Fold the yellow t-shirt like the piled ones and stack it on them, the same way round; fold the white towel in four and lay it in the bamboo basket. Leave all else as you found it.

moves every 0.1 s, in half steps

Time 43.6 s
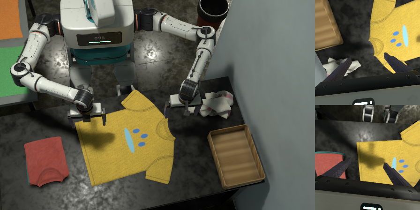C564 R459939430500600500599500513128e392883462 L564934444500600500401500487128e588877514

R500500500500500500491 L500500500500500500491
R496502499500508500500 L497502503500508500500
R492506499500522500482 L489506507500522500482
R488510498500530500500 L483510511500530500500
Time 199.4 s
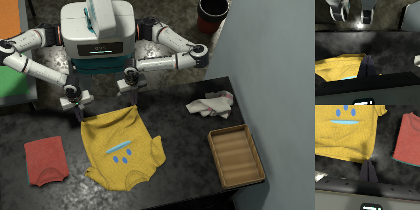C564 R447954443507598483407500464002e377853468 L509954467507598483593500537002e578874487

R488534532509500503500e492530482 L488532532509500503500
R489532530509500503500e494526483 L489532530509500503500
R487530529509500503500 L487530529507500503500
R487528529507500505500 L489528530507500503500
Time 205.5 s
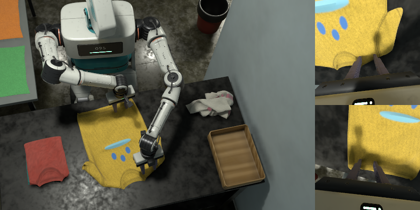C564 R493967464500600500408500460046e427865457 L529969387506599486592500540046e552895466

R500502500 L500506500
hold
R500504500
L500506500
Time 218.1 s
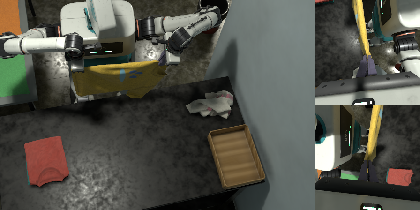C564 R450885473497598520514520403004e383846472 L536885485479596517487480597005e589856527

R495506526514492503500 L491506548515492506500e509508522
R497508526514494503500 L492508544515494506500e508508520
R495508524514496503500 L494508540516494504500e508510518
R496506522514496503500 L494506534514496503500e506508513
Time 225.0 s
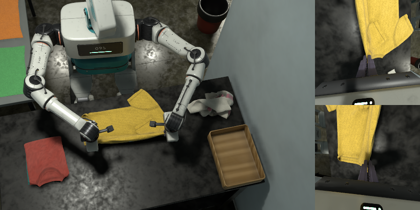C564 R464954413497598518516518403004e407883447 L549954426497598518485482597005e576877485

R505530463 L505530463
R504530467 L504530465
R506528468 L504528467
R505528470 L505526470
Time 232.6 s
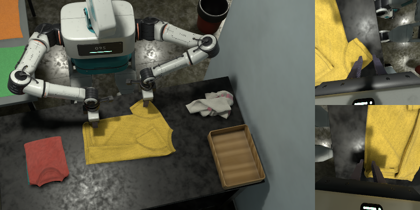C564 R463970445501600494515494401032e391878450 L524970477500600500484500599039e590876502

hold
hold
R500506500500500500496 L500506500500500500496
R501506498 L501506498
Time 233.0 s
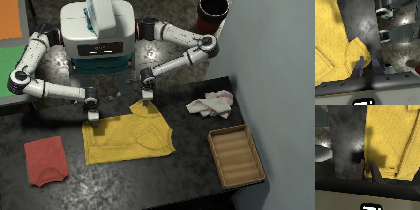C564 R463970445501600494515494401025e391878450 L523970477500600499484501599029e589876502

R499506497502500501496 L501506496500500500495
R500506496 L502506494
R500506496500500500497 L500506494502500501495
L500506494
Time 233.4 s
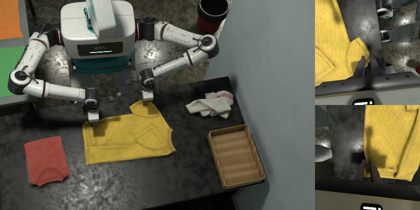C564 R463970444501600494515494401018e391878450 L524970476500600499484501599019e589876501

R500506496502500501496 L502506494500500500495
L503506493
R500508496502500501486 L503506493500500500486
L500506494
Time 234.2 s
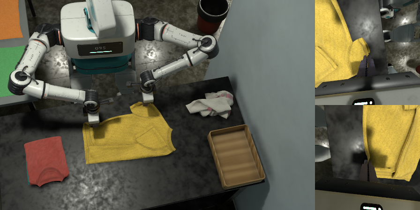C564 R463970442501600495515495401002e391879450 L524970473500600500484500599004e589876501

R500506496
hold
hold
L501504498
R499504497499500502500 L501494498501500498500
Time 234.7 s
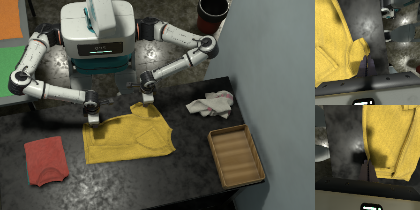C564 R463970442501600495515495401002e392879450 L524970472500600500484500599004e589876500

R499500497 L501482496
R501496498 L502470494
R501492498500498500500 L501466492
R501490496 L502464488
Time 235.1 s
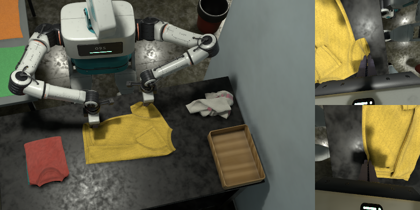C564 R463969441500600495515495401002e392879450 L524965471500600500484500599004e589874502

R500490494502500501500 L503464482502500501500
R500490494506500500500 L505464476504500500500
R500490494508500501500 L504464472506500500500
R501492492510500502500 L504466465508500501500e485484488
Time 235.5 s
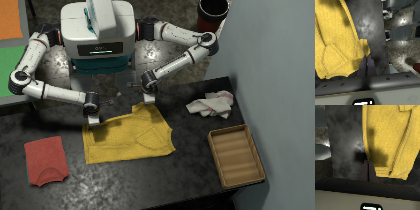C564 R463967440500600498516498401002e392879450 L525956466500600503484497599004e588871502

R501492492512500502500 L506468460508500501500e483484483
R502492490512500502500 L506472455508500501500e482490479
R502492488510500502500 L507476452508500501500e479494475
R503494486510500502500 L509480446510500502500
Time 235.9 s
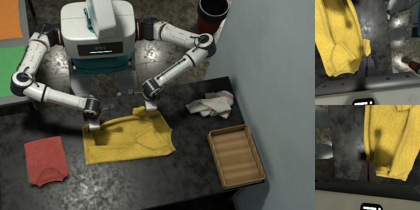C564 R464965438498600507516507402002e394880449 L527949456499600510484490598004e584869497

R501496485513500500500 L508484443510500502500
R501498485513500500500 L507492441508500501500
R501498485512500502500 L507498441506500500500
R503498486512500502500 L509502441508500501500
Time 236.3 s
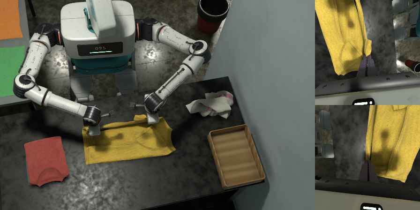C564 R464964435497599517516517403002e396883448 L528947443498598517484483597004e577870489

R503500486512500502500 L509508441508500501500e462510458
R502502488512500502500 L508514445508500501500e462512460
R500502487512500502500 L508518450506500500500e462520460
R500504487510500502500 L509524454506500500500e465526463
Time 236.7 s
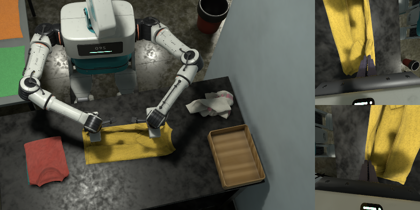C564 R465964432496597526516526405002e401886447 L530949431497597524485476596004e569874480

R502504490510500502500 L507526458506500500500e463528463
R503506493510500502500 L505528463508500501500e461530466
R500506494510500502500 L506532468506500500500
R500506496511500500500 L505534474506500500500
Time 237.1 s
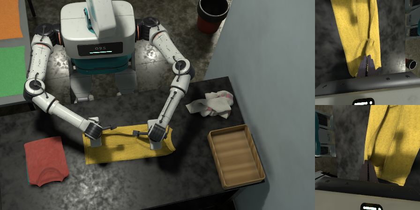C564 R465965430495594533515534407002e405889446 L531956423496595530485469594004e561881472

R500506496510500502500 L503532480506500500500
R501506496508500501500 L501530485506500500500
R501506498508500501500 L502530490506500500500
R501506498508500501500 L502528494504500500500
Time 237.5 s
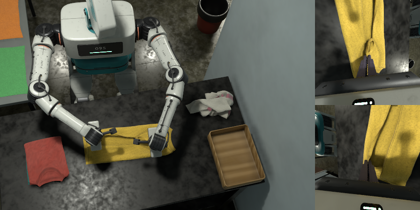C564 R465966429495592539515540409002e409893446 L532962420496594535485465593004e554888467

R501506498506500502500 L501524496504500500500
R500502500504500501500 L499514497
hold
L500500500
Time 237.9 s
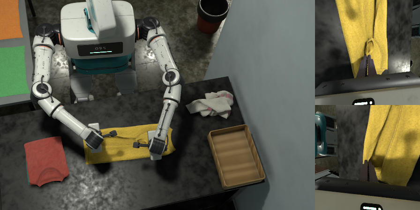C564 R465967429494590543515544411002e411894446 L532966419496593537485463592004e552891466

hold
hold
hold
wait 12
R501498498496500499513 L501498498499500502512
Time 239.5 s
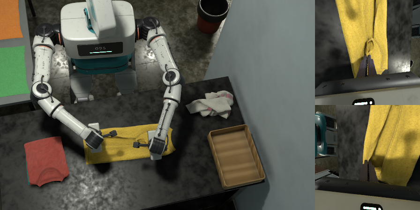C564 R465967429494590543515543411002e411894446 L532966419496593537485463592004e552891466

R501496496492500499520 L501496496497500501522
R500496494488500498500 L502496494492500499500
R500496494484500498500 L501496492487500500500
R501496492482500497500 L502496488485500499500
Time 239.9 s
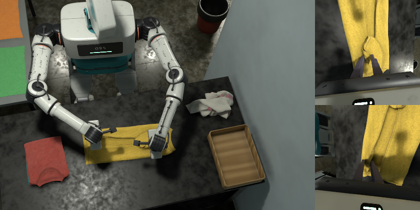C564 R465966427495594533515533407022e407891446 L532965417496595530485469594026e555889468

R502498490480500497500 L503500486484500498500e522474515
R501498485478500496500 L501502481482498497500e520476514
R502498484478500496500 L502502477482498497500
R503498482478500496500 L503500474482500497500
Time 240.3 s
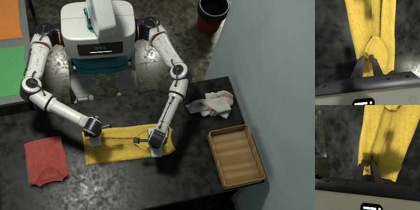C564 R466966425498598519516519403022e402886447 L533965414497598519484481597026e559885470

R503494482477500498500 L503496474482500497500
R502482488477500498500 L501484479482500497500
R502474494480500497500 L501476485484500498500
R501482498488500498500e488474508 L501482492490500498500
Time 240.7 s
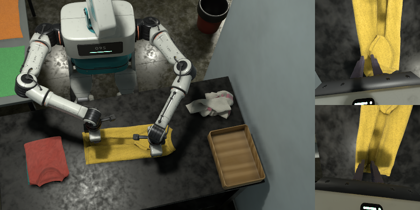C564 R466962422500600501516501401022e398881448 L533962409499600504484496599026e563881473

R498494499
R500500500500500500500
hold
hold
R500496500497488501503 L498486499498516499500
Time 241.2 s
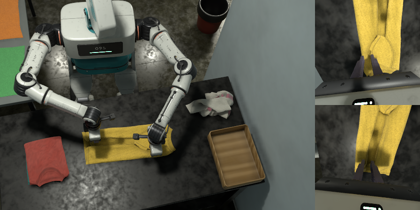C564 R466961422500600500516500401022e397879449 L533962409499600504484496599026e563881474

R498492499495474502500 L494474498496530499503
R498490499494468504500 L485470499496532499500e493480502
R498490499494468504503 L475476497497532497504
R497490503494468504500 L468478494497534497500
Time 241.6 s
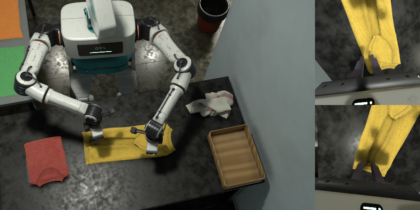C564 R466959422498600495537497407028e397878449 L530956408502600501507499600026e562877474

R495490502494468504500 L463480495497532497505
R494490504496468505500 L457484495497532497500
R492490505496468505503 L455486494497532497500
R492490505494468504500 L453488493499532497500
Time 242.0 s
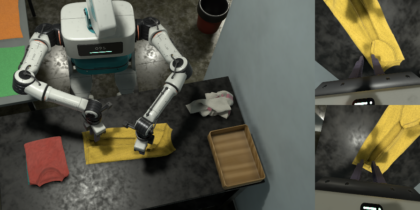C564 R465957422496600491557495418031e396876450 L522952407504600498529501596031e557876472

R493492506494468504500 L449490494498532499503e468492488
R493492508494468504500 L447492493496532499500
R490492509494468504503 L445492492497532497500
R490494509494468504500 L443496492497532497500
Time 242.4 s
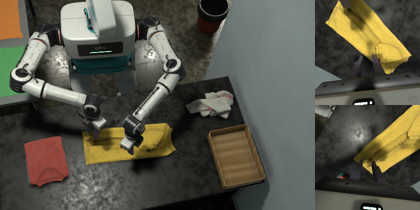C564 R463955424496599485578494437034e393875451 L509950405505600495555501584034e550875469

R490496509496468505500 L443498492496532499503
R490496509496468505500 L443498492496532499500
R490498509494468504503 L443500492497532497500e457502488
R489500511494470504500 L443502492497532497500e459502491
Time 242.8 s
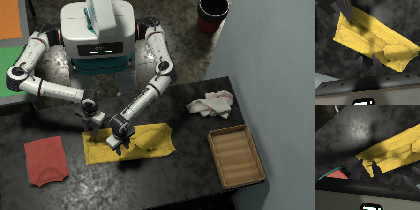C564 R461954426497598481590494456037e389874452 L498950404505600492572502570037e541876467

R489502511494468504500 L443504492496532499500e460504492
R492502510494468504500 L445506492496532499500e462506492
R491504507496468505503 L445508492496532499503e463512491
R491506507496468505500 L446510491496532499500e462512492
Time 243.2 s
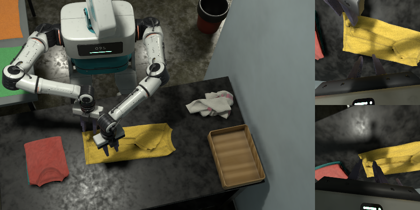C564 R458955429499597475598496483040e386874453 L484951402505599488588502547037e532878465

R493510506495470502500 L448514491497532497500e461512496
R496512505495468502500 L452514493497532497500e463516495
R497512503496470505500 L454516491496532499500e468518494
R498512499497478503500 L458518493496528499500e469514497
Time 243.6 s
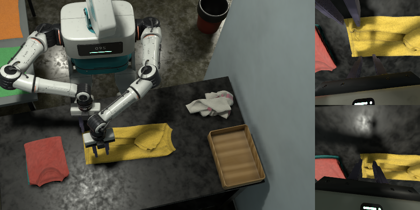C564 R457957430503596472600499507040e382875454 L473954400503599485597500524040e524881464

R500512500497488501500 L460520494496524499500e469516497
R499512497499494502500 L466522494498514499500e467518496
R501510498 L472524494
R501508498 L479526494
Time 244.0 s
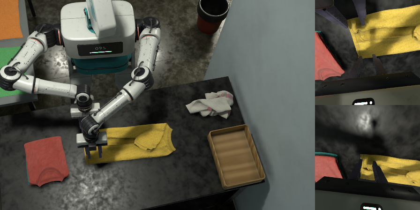C564 R457960429504596471599500513040e382876453 L466958399502599483599500512040e517885463

R501508498 L482524496
L490512498
hold
L500500500
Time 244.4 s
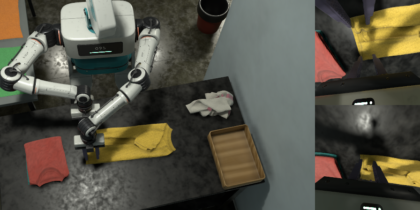C564 R457961429504596471599500513040e382877453 L463962398502599483599500513040e514888463

hold
R500502500500500500497 L500502500500500500497
R496512499 L494510498
R492520499 L490516498
R489520502 L487516500
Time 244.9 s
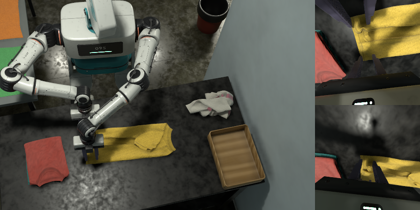C564 R456963429504596471599500513037e382878453 L462964398502599483599500513037e512889463

R490516503 L487512500
R493510502
R498506499 L498500499
R501504498 L501500498
